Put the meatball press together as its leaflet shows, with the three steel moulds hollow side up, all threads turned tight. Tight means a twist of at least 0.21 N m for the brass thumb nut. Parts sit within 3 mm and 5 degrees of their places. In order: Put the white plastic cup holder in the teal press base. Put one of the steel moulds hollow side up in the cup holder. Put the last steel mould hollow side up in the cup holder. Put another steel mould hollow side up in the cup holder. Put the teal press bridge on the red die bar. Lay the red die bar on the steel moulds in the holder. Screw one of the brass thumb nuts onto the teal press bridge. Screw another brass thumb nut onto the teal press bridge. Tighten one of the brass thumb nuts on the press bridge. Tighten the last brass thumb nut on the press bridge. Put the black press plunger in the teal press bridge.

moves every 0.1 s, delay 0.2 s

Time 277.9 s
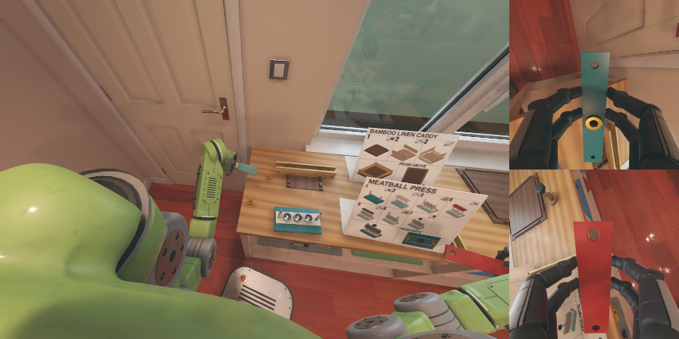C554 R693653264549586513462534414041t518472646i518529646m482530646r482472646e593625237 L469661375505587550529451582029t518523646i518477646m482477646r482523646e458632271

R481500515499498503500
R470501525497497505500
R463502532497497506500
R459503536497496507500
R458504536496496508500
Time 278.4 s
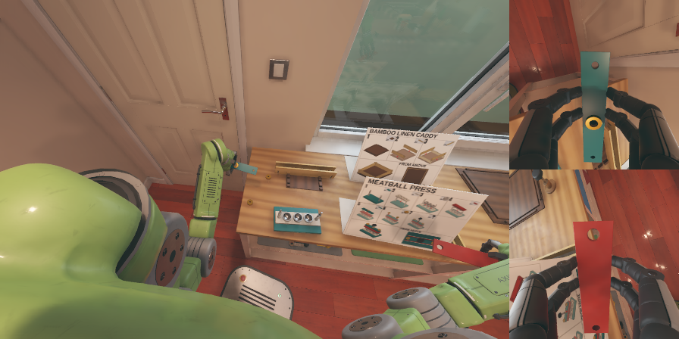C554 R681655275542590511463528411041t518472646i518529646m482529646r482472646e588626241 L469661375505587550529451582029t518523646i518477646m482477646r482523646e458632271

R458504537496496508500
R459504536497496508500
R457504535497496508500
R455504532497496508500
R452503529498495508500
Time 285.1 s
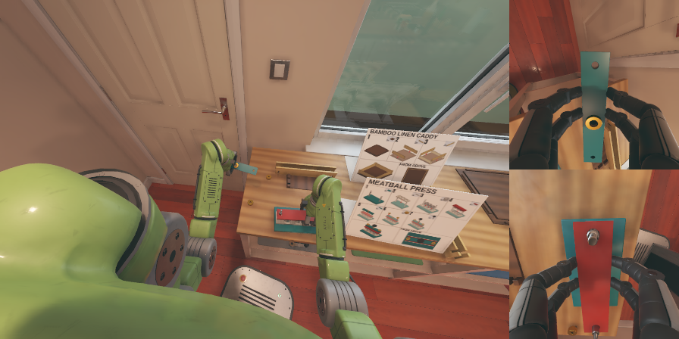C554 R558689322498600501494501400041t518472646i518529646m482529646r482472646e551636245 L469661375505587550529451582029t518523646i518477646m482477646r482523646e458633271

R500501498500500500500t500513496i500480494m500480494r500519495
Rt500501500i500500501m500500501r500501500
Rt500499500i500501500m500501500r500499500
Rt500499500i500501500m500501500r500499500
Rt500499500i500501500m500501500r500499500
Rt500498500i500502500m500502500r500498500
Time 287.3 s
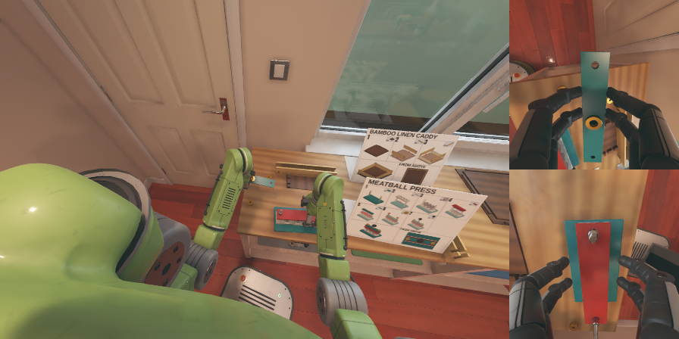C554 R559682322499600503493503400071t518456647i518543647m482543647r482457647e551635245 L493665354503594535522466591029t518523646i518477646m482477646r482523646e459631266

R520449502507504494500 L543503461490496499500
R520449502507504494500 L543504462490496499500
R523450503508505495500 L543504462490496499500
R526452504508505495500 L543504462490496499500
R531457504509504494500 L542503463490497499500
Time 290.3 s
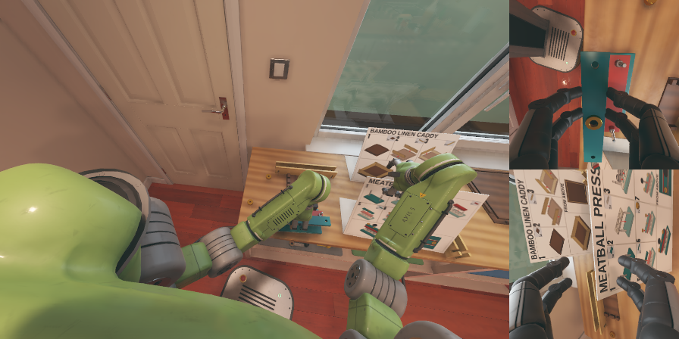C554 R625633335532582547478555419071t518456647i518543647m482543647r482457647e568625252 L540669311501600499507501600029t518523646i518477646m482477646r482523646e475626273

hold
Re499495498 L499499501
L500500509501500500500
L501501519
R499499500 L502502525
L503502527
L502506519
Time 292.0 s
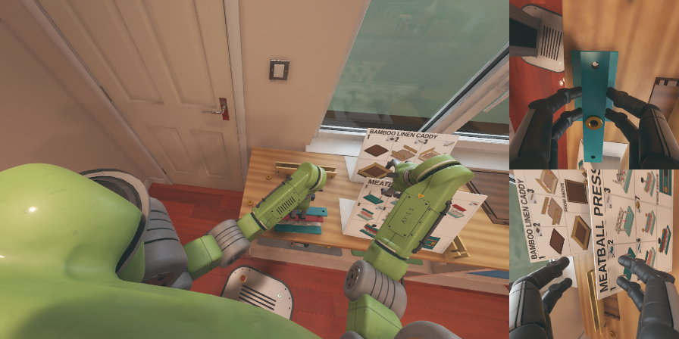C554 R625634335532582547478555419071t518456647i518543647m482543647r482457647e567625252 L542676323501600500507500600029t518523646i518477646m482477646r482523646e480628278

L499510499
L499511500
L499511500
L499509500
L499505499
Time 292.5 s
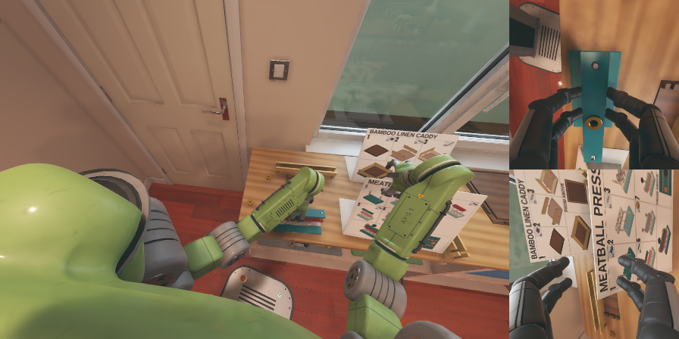C554 R625634335532582547478555419071t518456647i518543647m482543647r482457647e567625252 L542682323501600500507500600029t518523646i518477646m482477646r482523646e479630278

L499500499500500499500
hold
hold
Rt500503500i500497500m500497500r500503500 L498501499t500483494i500527489m500529487r500472488
Rt500505500i500495500m500495500r500505500 L498501499500500500500t500494498i500510497m500511497r500490497
Rt500505500i500495500m500495500r500505500 Lt500501500i500500501m500499500r500501500
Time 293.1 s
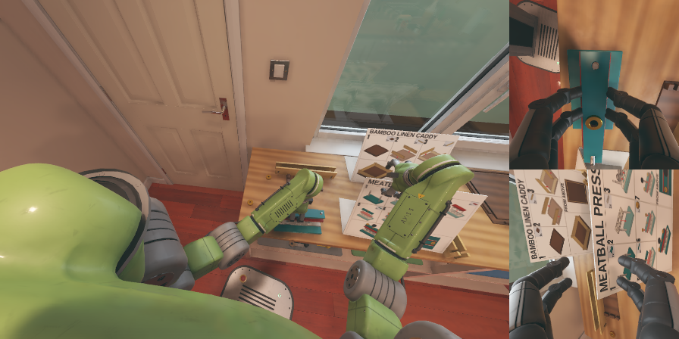C554 R625634335532582547478555419070t518457647i518543647m482543647r482457647e567625252 L542683323501600500507500600029t518523646i518477645m482477646r482523646e479631278

Rt500505500i500495500m500495500r500505500 Lt500501500i500499500
Rt500505500i500495500m500495500r500505500 Lt500501500i500498500m500498500r500501500
Rt500503500 Lt500502500i500498500m500498500r500501500
Rt500512498i500483497m500483497r500517497 Lt500505500i500494500m500494500r500505500
Rt500503499i500496499m500496499r500504499 Lt500512500i500489500m500488500r500512500
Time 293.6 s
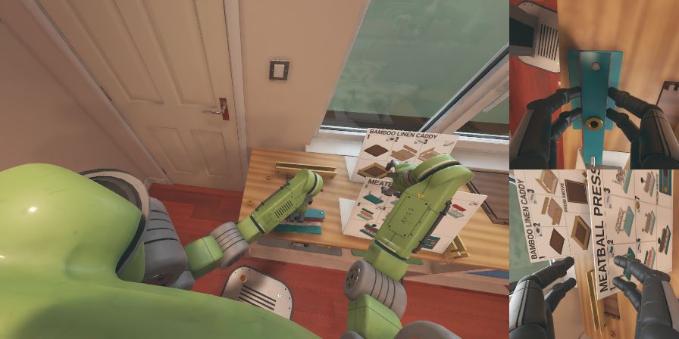C554 R625634335532582547478555419053t518465647i518535647m482535647r482465647e567625252 L542683323501600500507500600036t518527646i518474646m482474646r482526646e479631278

Rt500498500i500502500m500502500r500498500 Lt500510500i500490500
Rt500495501 Lr500507500
Ri500504501r500496501 Li500497500
hold
Lm500499501
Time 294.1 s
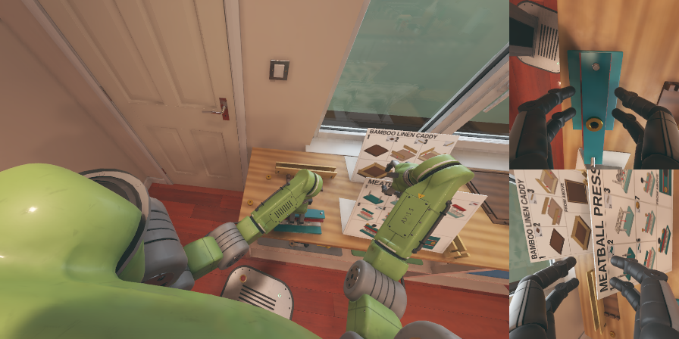C554 R625634335532582547478555419052t518466646i518534647m482533646r482466647e567625252 L542683323501600500507500600058t518537646i518463646m482462647r482537646e479631278

hold
R497499499 L499498500
R487499499498495498500
R475499499496489496500 L499496499
R460499499493482494500 L499488499
R449499498491477492500 L497476500501500500500
R443499498490474491500 L491463504503498500500
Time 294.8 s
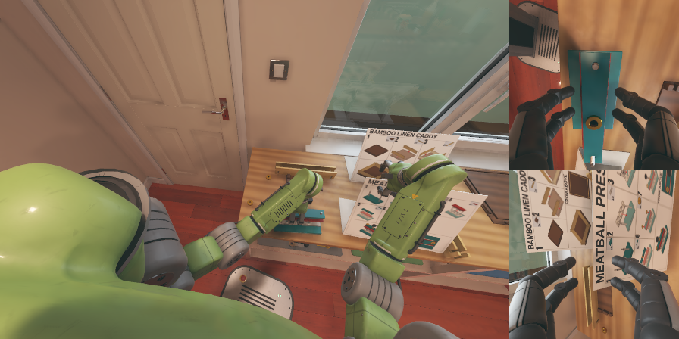C554 R615634335530583547493551415052t518466646i518534647m482533646r482466647e563625250 L541681323501600500507500600058t518537646i518463646m482462647r482537646e479630278

R441499499490472491500 L483456509505495501500
R441499499491471492500 L471461516507493501500
R441499499492471492500 L461472522508492501500
R441500499492471492500 L454486526508492501500
R440500499492471492500 L451495529508493502500
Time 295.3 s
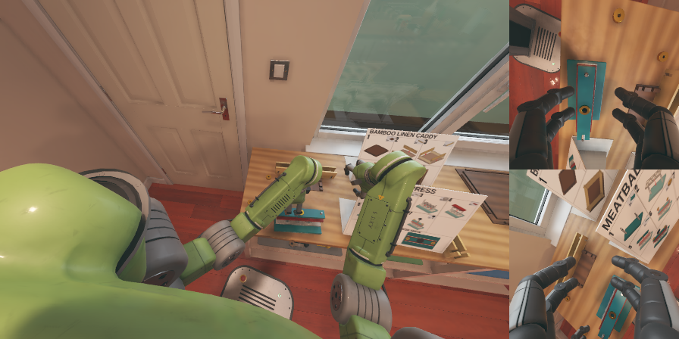C554 R586634335521586546543534416052t518466646i518534647m482533646r482466647e555623245 L531663330501600510498490600058t518537646i518463646m482462647r482537646e474625276

R441500499493471492500 L449500530508493502500
R441500499494471492500 L449500530509493501500e481505490
R441500499495470492500 L450501529509493500500
R442499499496470492500 L450501528509493500500
R442501498496470493500 L449501529509493500500
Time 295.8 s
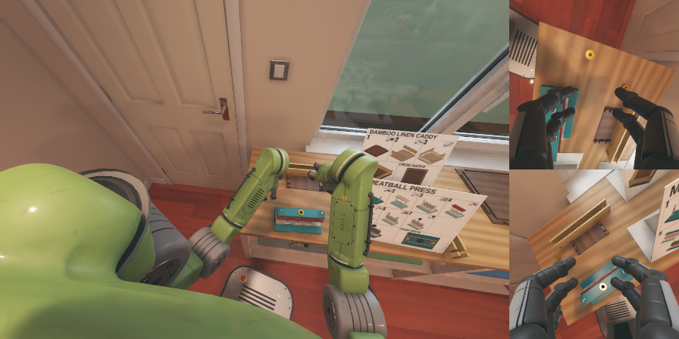C554 R556635334512589544583516447052t518466646i518534647m482533646r482466647e549621242 L506662345498597524486476596058t518537646i518463646m482462647r482537646e465628272

R443503499497470493500 L450500529509493500500
R446510499497469493500 L450500529509493500500
R451517499498469493500 L450500529509493500500
R457526499499469493500 L450500529509493499500
R464533499500470493500 L450500529509493499500
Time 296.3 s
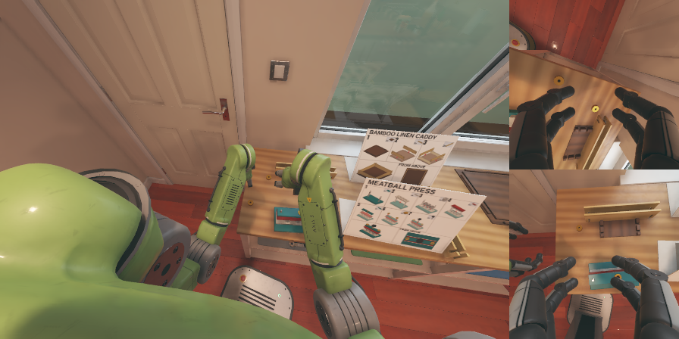C554 R527639334501591542600500497052t518466646i518534647m482533646r482466647e545619243 L481662361496593537474463589058t518537646i518463646m482462647r482537646e460632269

R471538499500472494500 L450500529509493499500
R476541499501474495500 L451500529509493499500
R479542499502475495500 L453500528509494499500
R480543499502476495500 L456499525509494499500
R480543499502476495500 L462499521508495499500
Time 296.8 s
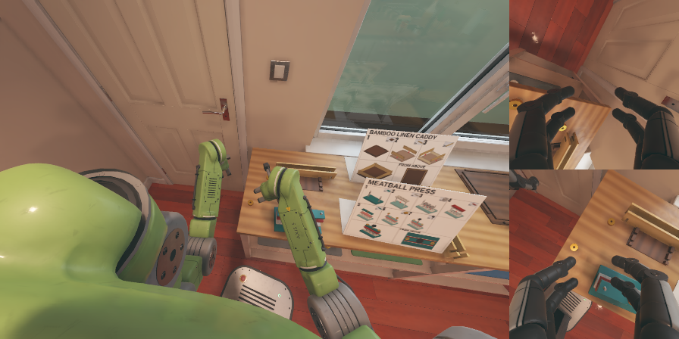C554 R512658334492591540589488545052t518466646i518534647m482533646r482466647e544626240 L456663376494587549463452580058t518537646i518463646m482462647r482537646e458635273

R481541499503477496500 L470500517506496499500
R483536499503479497500 L478500512504497499500
R487530499502482497500 L485499508503498499500
R491521499502487498500 L493499503
R494515499502492499500
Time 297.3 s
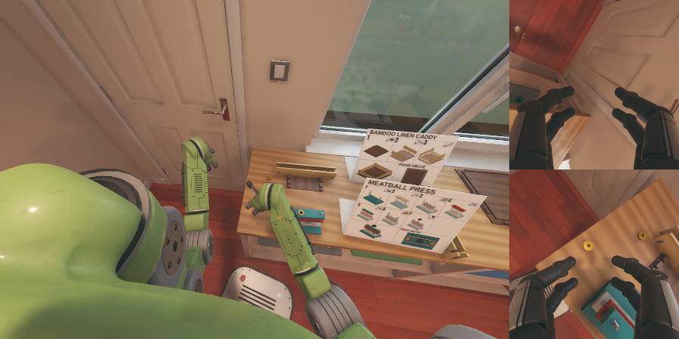C554 R502678334484591538563479575052t518466646i518534647m482533646r482466647e543631240 L441662385493582556457446573058t518537646i518463646m482462647r482537646e456636277

R497507499502496500500
hold
hold
hold
hold
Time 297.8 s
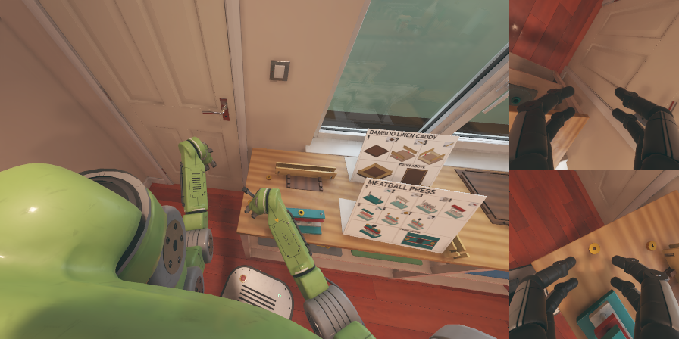C554 R500682334482590539557477579052t518466646i518534647m482533646r482466647e543632239 L441662385492582557457446572058t518537646i518463646m482462647r482537646e455636277

hold
R502500499 L501499499
L502499499
hold
R501499499
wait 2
R499505503495500497500t500501500i500499500r500501500
R497511507490500495500t500507499i500490498m500490499r500510498
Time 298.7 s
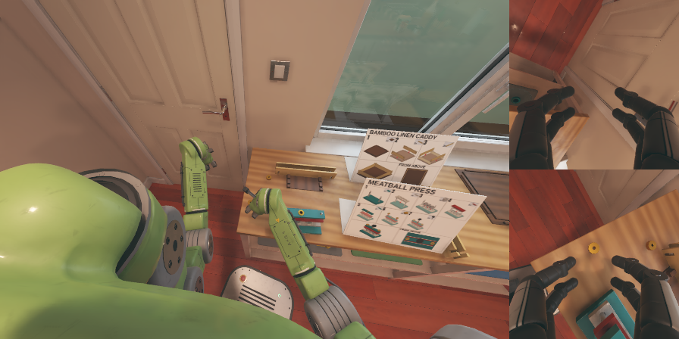C554 R501682334482590539557477579052t518466646i518534647m482533646r482466647e543632239 L441663385492582557457446572058t518537646i518463646m482462647r482537646e455636277

R496514511487500493500t500502500i500498500m500498500r500502500
R496515512485500492500t500505499i500493499m500494499r500507499
R496515513485500491500t500500501i500501501m500501501r500499501
R496516512485500492500
R495518511486501492500 L501498498
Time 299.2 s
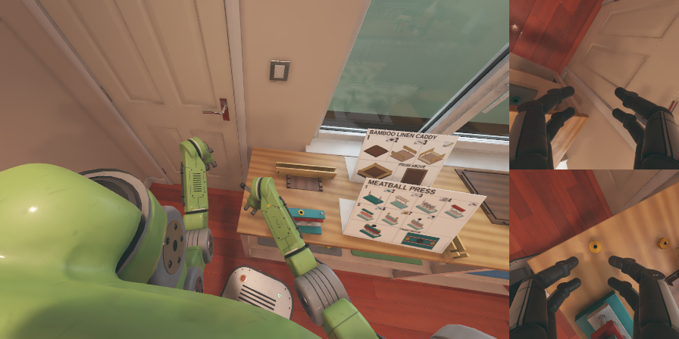C554 R499689338493598520555488582040t518471646i518528646m482528646r482472646e535626258 L441663385492582557457446572058t518537646i518463646m482462647r482537646e456636277

R496520511487500493500
R497521508490500495500
R499521505494500497500
R500517501
R500512499500500500500
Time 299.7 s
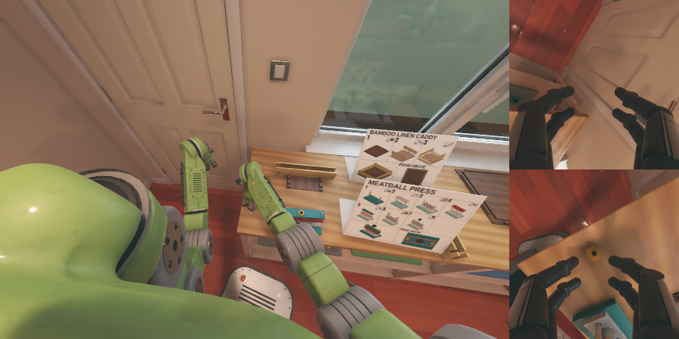C554 R498700343505600497555500584043t518470647i518529647m482530647r482471647e525618278 L441662385492582557457446572058t518537646i518463646m482462647r482537646e456636277

R500506498
hold
hold
hold
Rt500504500i500497500m500497500r500503500 Lt500498501i500502501m500503500r500497501
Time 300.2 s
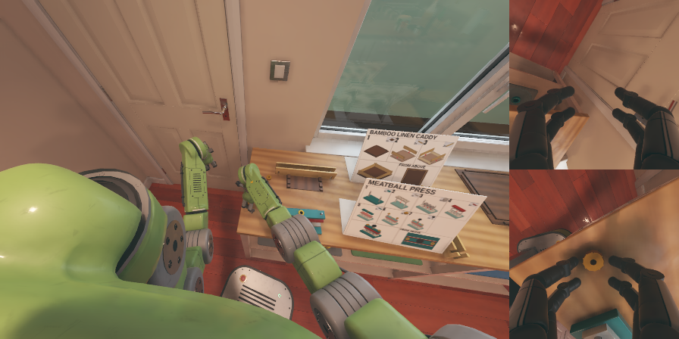C554 R497705343506600496555501584043t518470647i518529647m482530647r482471647e525618279 L441662385492582557457446572058t518537646i518463646m482462647r482537646e456636277

R501499499t500509500i500492500m500491500r500508500 Lt500497500i500505500m500506499r500495500
Rt500507500i500494500m500494500r500506500 Lt500488498i500518497m500518496r500482497
Rt500508497i500489497m500489497r500511497 Lt500498500i500503500m500503500r500497500
Rt500517493i500476491m500476491r500524491 Li500496501m500496501r500504501
Rt500525489i500466484m500466484r500534484
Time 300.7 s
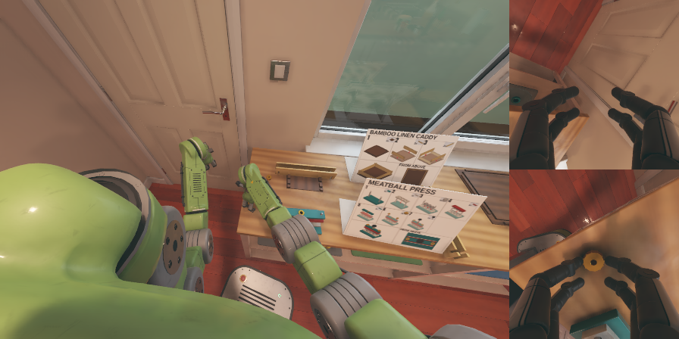C554 R497705343506600496555500584026t518479646i518521646m482519645r482481645e525618279 L441662385492582557457446572042t518531646i518472646m482472646r482528646e456636277

Rt500525489i500465483m500472486r500528486
Rt500526489i500464482m500481490r500519490
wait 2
Rt500524489i500465483m500482490r500518490
Rt500522490i500467485m500484492r500516492
Rt500521491i500468486m500485493r500514493
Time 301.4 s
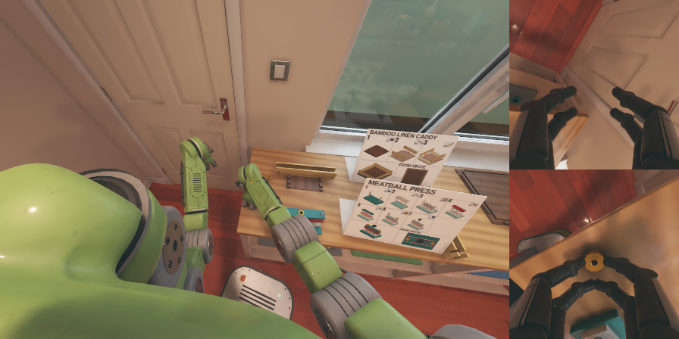C554 R497705343506600496555500584023t518481646i518520646m482505641r482495641e525618279 L441662385492582557457446572051t518534647i518466647m482466647r482534647e456636277

Ri500469486m500486493
R501497499t500520491i500470486m500487493r500513493
R501488498t500519492i500471487m500489494r500511494
R503478498500501500500t500518493i500472488r500511495
R509466496500505500500i500473489m500490495r500510495
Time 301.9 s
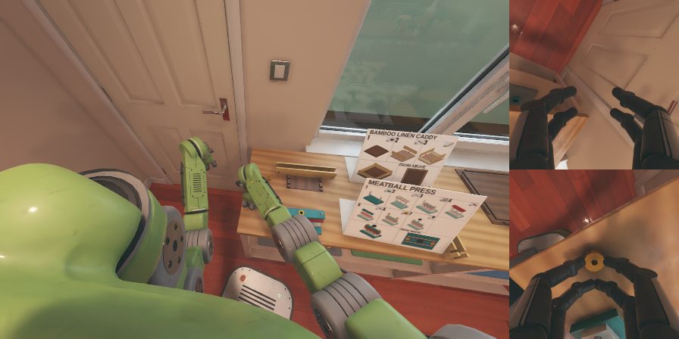C554 R498703343506600496555501584023t518481646i518521646m482505641r482495641e525618278 L441662385492582557457446572051t518534647i518466647m482466647r482534647e456636277

R516457493500509500500t500517493 L502499498
R522452490500512500500i500474489m500491495r500509495 L513499497500500499500
R526453489500513500500i500475490m500492496r500509496 L526499496499500498500
R531457487499514499500t500516494r500508496 L540498495497501497500
R536462485499514499500 L550498494496501496500
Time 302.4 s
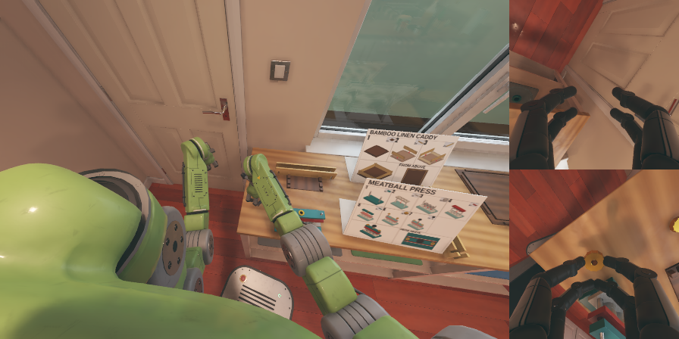C554 R506682340504600496567500574023t518481646i518520646m482506642r482494641e532616270 L446663385494583556456447573051t518534647i518466647m482466647r482534647e457636276

R543472482499514499500 L556499493496502495500
R548482480499514499500i500476490 L557500493496502495500
R551491478499514499500 L557499493496502495500
R551497478499514500500i500477491m500493497r500507497 L557499493496502494500
R552500478499513500500 L557500493496502494500
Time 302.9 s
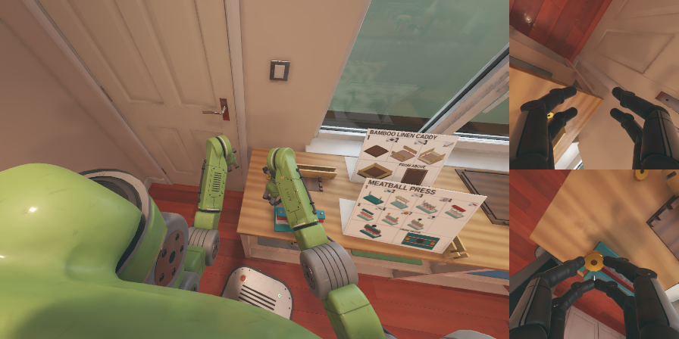C554 R527670331503600496583500555023t518481646i518520646m482506642r482494641e542614259 L474663382501586550454456577051t518534647i518466647m482466647r482534647e461635279

R552500479499513499500e510502488 L556503493496502494500e512494509
R552500479499513499500 L553509494496502494500
R552500478499513499500t500515494i500478491m500494497r500506497 L550516494496502494500
R549501478499512499500 L543524494496502494500
R545500481499511499500 L536528495496502494500
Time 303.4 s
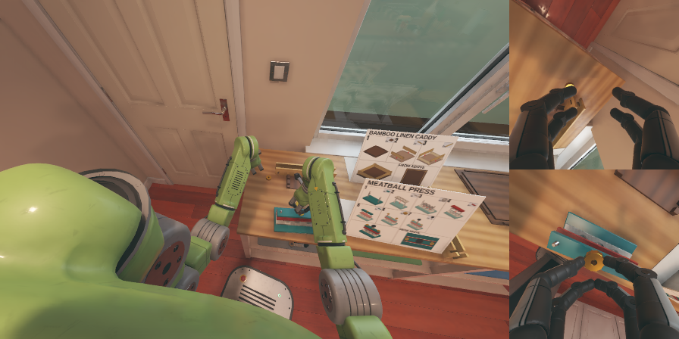C554 R553670321501600494594501535024t518481646i518520646m482506642r482494642e550617248 L502667379511589544453466581051t518534647i518466647m482466647r482534647e467634283

R538500484499510499500 L527530497497501495500
R530500487499508499500 L519528498498501496500
R521500489499505499500 L512522498499501497500
R514499493500504499500 L506514498499501498500
R507499496 L502506499
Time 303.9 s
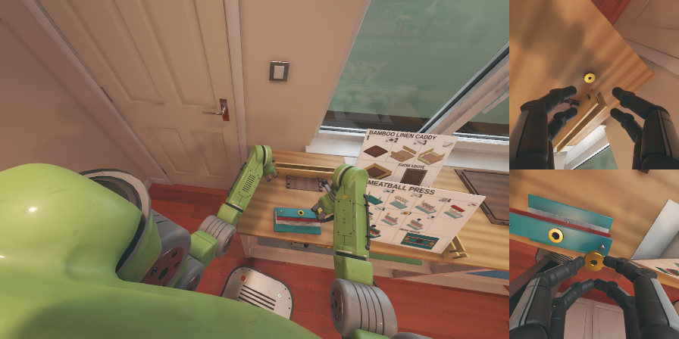C554 R571670313501600493598501520024t518480646i518520646m482506642r482494642e553617243 L516681377518591538452474584051t518534647i518466647m482466647r482534647e469636285

L500502499500500499500
hold
R500500499
hold
hold
hold
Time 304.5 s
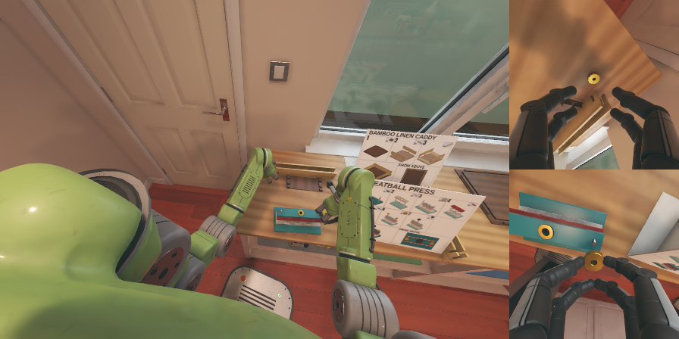C554 R573671312501600493598500518024t518480646i518520646m482506642r482494642e553617242 L517683377519591538452475584051t518534647i518466647m482466647r482534647e469637285

hold
hold
R499499499 L499499500
hold
R499499499
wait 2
R498503506t500522490i500468485m500484491r500516491 L503506504495500502500t500499500i500501500m500501500r500499500
R497507512t500526487i500463480m500479487r500520487 L506513509490500504500t500493499i500511498m500511498r500489498
R498509511t500528487i500461480m500478487r500522487 L508519514486501505500t500498500i500502500m500502500r500497500
R499509506i500461479 L509522516484501506500t500495499i500507499m500507499r500493499
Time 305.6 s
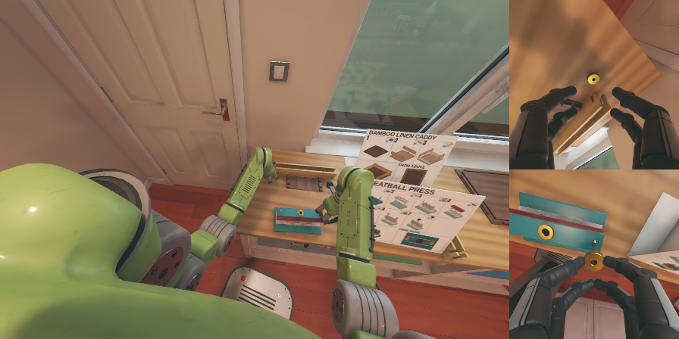C554 R573671315501600493598500518023t518481646i518520646m482505641r482495641e554617245 L518685379518592534453478585050t518533647i518467647m482467647r482533647e472635292

R499507501 L510523516484500506500t500500501i500498501m500499501r500502501
R499506499 L509523514485500506500
R500505498 L506524509489501504500
R500505498 L503523504494500503500i500499500r500501500
R499507498 L501520500498500501500m500499500
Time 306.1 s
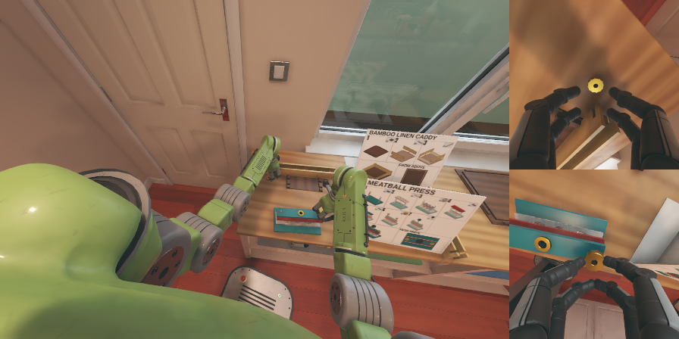C554 R572676316501600493598500518023t518481646i518520646m482505641r482495641e554619245 L522698385508599507455497589042t518529647i518471647m482472647r482529647e483621314

R499507499 L500513499500500500500
L499506499
R499502498
hold
L500500499
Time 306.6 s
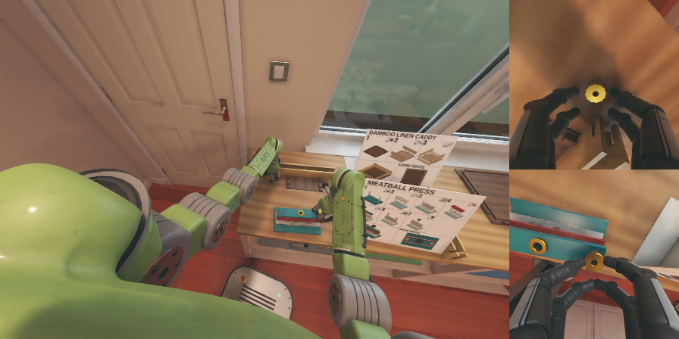C554 R572678317501600494598500518022t518482646i518520646m482505641r482495641e554620245 L522705386506600503455500589043t518529647i518470647m482471647r482530647e485619318

hold
hold
Lt500496500i500503500m500503500r500497500
Lt500491500i500508500m500509500r500491500
Lt500494500i500506500m500506500r500494500
Lt500492497i500511497m500511497r500489497
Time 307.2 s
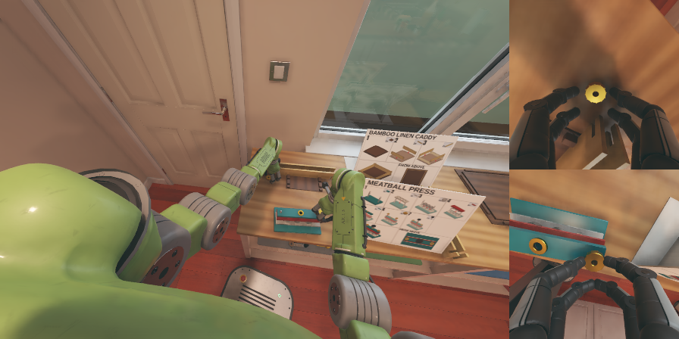C554 R572678317501600494598500518022t518482646i518520646m482505641r482495641e554620245 L522706386506600503455500589039t518527647i518472647m482472647r482528647e485619318

Lt500483493i500524491m500524491r500476491
Lt500475489i500534484m500533484r500466484
L499497499t500475489i500535483m500527486r500472486
L499487499500499500500t500474488i500535482m500519490r500481490
L500476497500495500500t500481492i500527488m500512495r500489495
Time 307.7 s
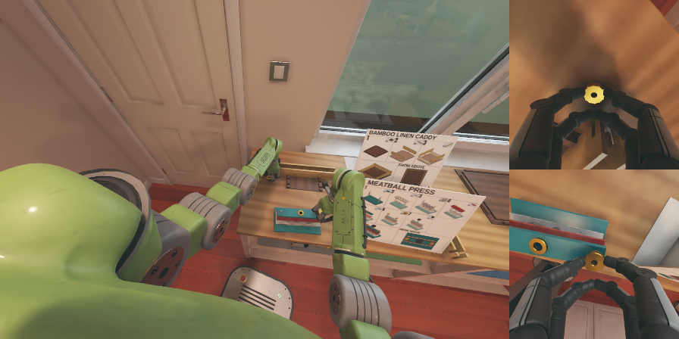C554 R572678317501600494598500518022t518482646i518520646m482505641r482495641e554620245 L522706386506600503455500589022t518519645i518481645m482495640r482505640e485619318

L500467491499484500500t500485495i500521492m500506498r500494498
L499463484498473501500t500483494i500524490m500509496r500491496
L499462481498466501500t500481492i500527488m500512494r500488494
L500463480498465501500t500479491i500529487m500514493r500487493
L500465479498464501500r500486493
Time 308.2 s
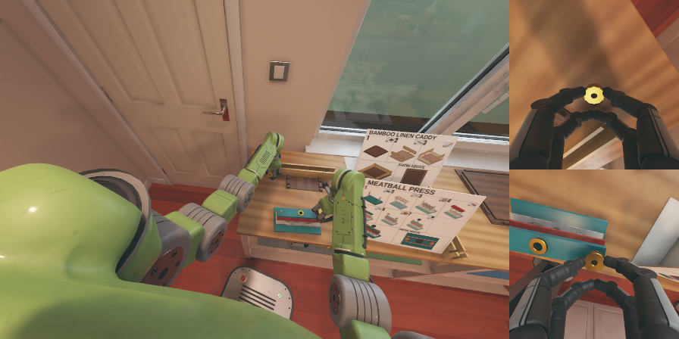C554 R572678317501600494598500518022t518482646i518520646m482505641r482495641e554620245 L522691382505600504433500574022t519519646i518481645m482494641r482506641e483622310

L500467478498464501500t500480492i500527488m500512494r500488494
L499472475498464501500t500482492i500526489m500510495r500489495
L499477472498464501500t500483493i500525490m500509496r500491496
L499483468498464501500i500524491m500508496
L499487466499464501500t500484494i500523491r500492496
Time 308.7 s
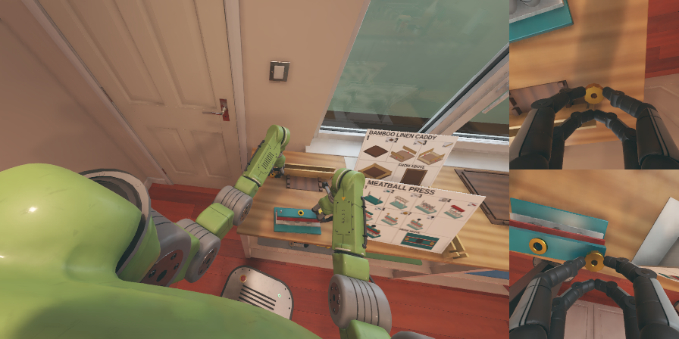C554 R572678317501600494598500518022t518482646i518520646m482505641r482495641e554620245 L522675371502600504402501520022t519518646i518481646m482495641r482506642e481624302

L499493462499464501500t500485494m500507497r500493497
L499497460499465501500i500522491m500506497
L499499458499464501500t500486494i500521492r500494497
L499500458500464502500m500505497r500495497
L499501458500464502500t500486495m500505498
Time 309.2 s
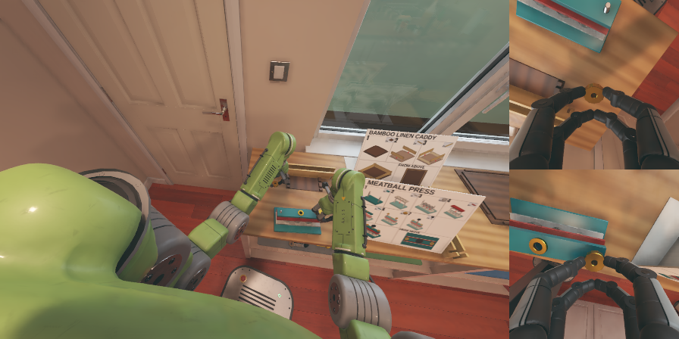C554 R572678317501600494598500518022t518482646i518520646m482505641r482495641e554620246 L521670353498600504409500458022t519518646i518480646m482494642r482506642e478630289

L499501458500465501500
L499500462501468501500m500506497r500494497
L499500468501473501500
L499501476500480501500
L499501483500486501500i500520492m500505498r500495498
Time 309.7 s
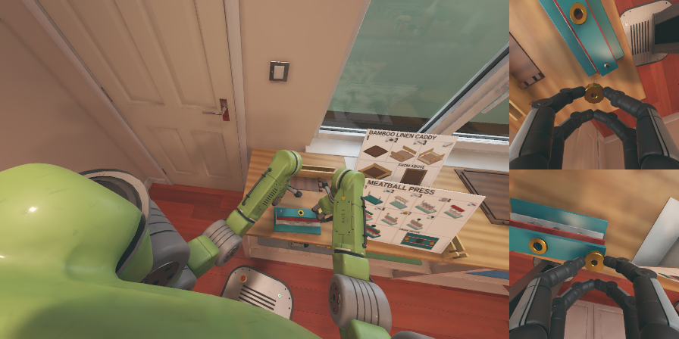C554 R572678317501600494598500518022t518482646i518520646m482505641r482495641e554620246 L521670332495600504449500414022t519519646i518480646m482494641r482506641e473634278

L500500491
L500500497499498500500
Lt500486495i500519493m500504498
L499499500r500496498
Lt500487495
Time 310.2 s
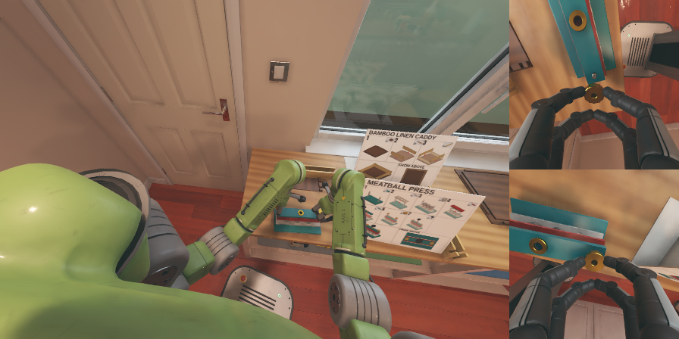C554 R572678317501600494598500518022t518482646i518520646m482505641r482495641e554620246 L521671327493600503464500407022t519519646i518480646m482494642r482506642e472634276

hold
hold
L506503496t500480492i500527488m500512494r500487494
L511507494500499500500t500474487i500536481m500520488r500479488e504503500
L509509495t500474487m500521488e503502499
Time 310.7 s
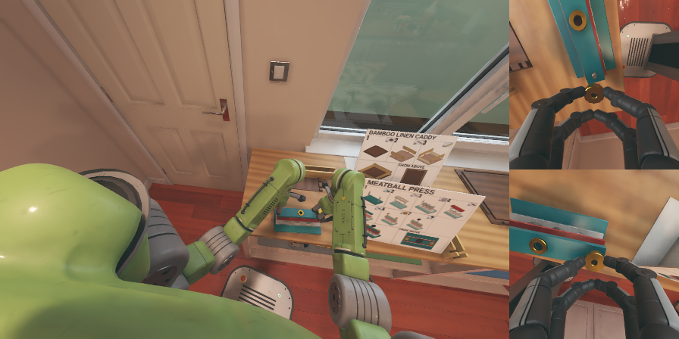C554 R572678317501600494598500518022t518482646i518520646m482505641r482495641e554620246 L522671326493600502464500407022t519519646i518480646m482494641r482506642e472634276

L504508498t500472486i500538479m500523487r500478487e500501499
L501507499e498502498
L500506499m500522487e498502498
L499506499
L499505500t499474487i501538480m500521487
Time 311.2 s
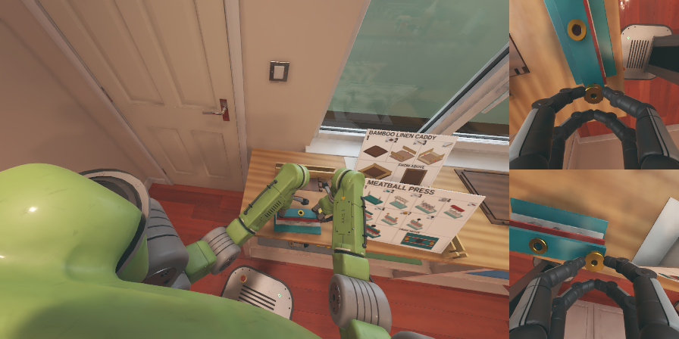C554 R572678317501600494598500518022t518482646i518520646m482505641r482495641e554620246 L524676325493600502465500406021t519517646i518481646m482495641r482505641e473635275

L499506500
L499507500501500499500t500474488i501537481m500521488r500479488
hold
L498503500
hold
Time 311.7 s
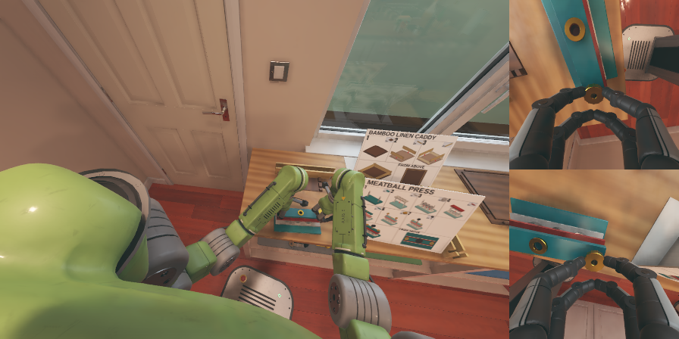C554 R572678317501600494598500518022t519482646i518520646m482505641r482495641e554621246 L525678325494600503465501407021t519518646i518481646m482495642r482505642e472637275

Lt499475488i501536482m500520488r500480488
L498502500500500501500
Li501535483m500519489r500481489
hold
R499502499499503500500 L497502501500503500500
R496502499499523500500 L499502503500522501500
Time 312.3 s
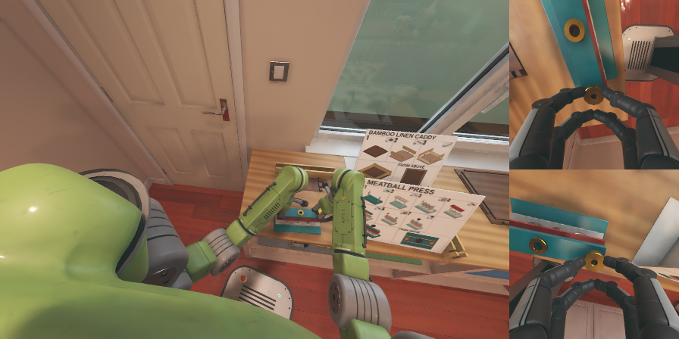C554 R572678317501600494598500518022t518482646i518520646m482505641r482495641e554621246 L525678325494600503464500407021t518518646i518481646m482495642r482505642e472637275

R493502499499545500500 L501502506501543501500
R491502501499557500500 L503501507501554501500
R491502502499560500500 L504501507500556500500
R492502504500560500500 L506502506500556500500t500474488i500535482m500520488r500480488
R493502505500560500500 L507501505501556500500
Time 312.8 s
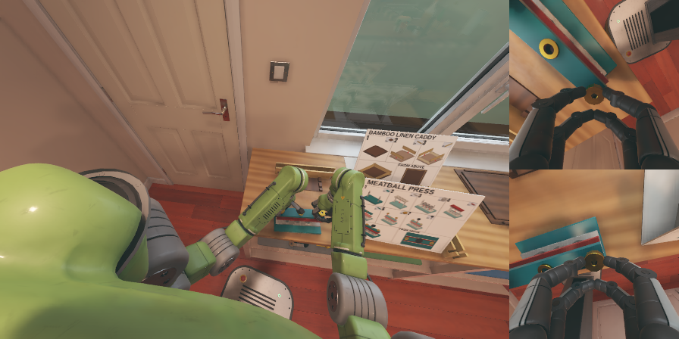C554 R569678318496600495579500439022t518481646i518520646m482505641r482495641e554624248 L527678328498600505409500460021t518519646i518482646m482495642r482505642e472636275

R494501506499559501500 L508501503502556500500t500472487i500535482r500479488
R496501507499560501500 L509501502501557500500e499494499
R498502508500560501500 L509501500501557500500e499492499
R499502508500560500500 L509501499501557499500
R501501508500560501500 L509501497501556499500
